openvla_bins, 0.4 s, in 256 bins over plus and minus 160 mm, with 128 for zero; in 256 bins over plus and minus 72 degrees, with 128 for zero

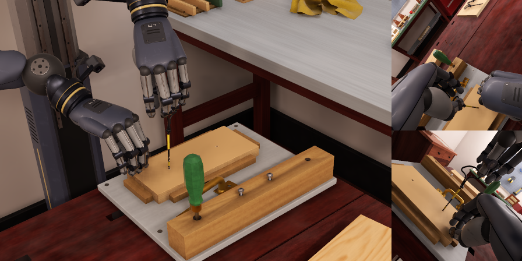R -101 56 1057, 38 88 28, 75 -12 -65, 0, tips 15 40 124, 21 56 125, 4 56 125, -12 57 121, -28 58 110. L -67 -40 996, 7 86 51, -21 -49 85, 9, tips 12 -37 122, 22 -59 125, 1 -63 125, -12 -60 120, -28 -64 110. Base. Camera 617, -6 -86 -51

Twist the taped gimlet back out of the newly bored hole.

128 128 128 128 128 128 37 128 128 128 128 128 128 128 128 128 128 128 128 128 128 128 129 116 129 133 186 162 75 128 127 129 127 126 128 130 129 128 128 130 128 129 130 127 128 128 128
